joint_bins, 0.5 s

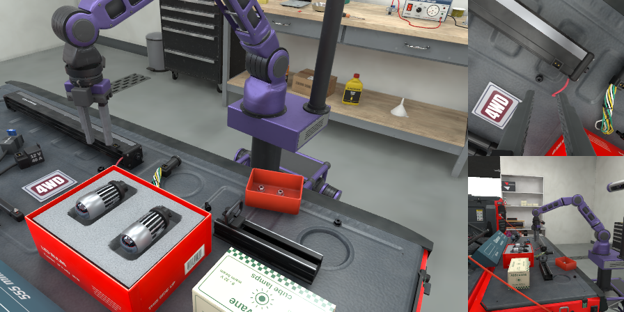R joints 10 33 2 80 -1 68 -40, 575 -86 963, 0 0 -100, -52 85 1, 32. Torso joints 43. Camera 936 556 1376, -67 -49 -55, -61 79 3

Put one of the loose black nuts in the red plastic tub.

133 141 129 134 127 108 116 101 128
